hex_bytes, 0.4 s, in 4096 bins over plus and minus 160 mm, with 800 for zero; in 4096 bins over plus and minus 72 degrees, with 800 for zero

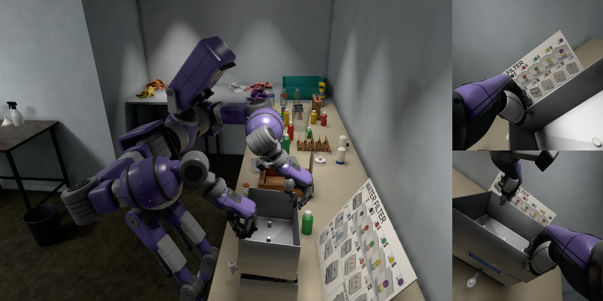R 15 547 651, 0 100 0, 99 0 -16, 0, tips 14 40 124, 23 53 125, 6 53 125, -10 42 56. L 185 551 774, 0 100 0, -99 0 16, 0, tips 15 -40 124, 23 -52 126, 7 -53 124, -10 -43 56. Base. Camera 818, -2 43 90, 100 4 0

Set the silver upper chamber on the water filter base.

7F881182F79283880DFFF80080080080080080080080080080080080080F7FC76786D7C87FDFFF800800800800800800800800800800800800800800800
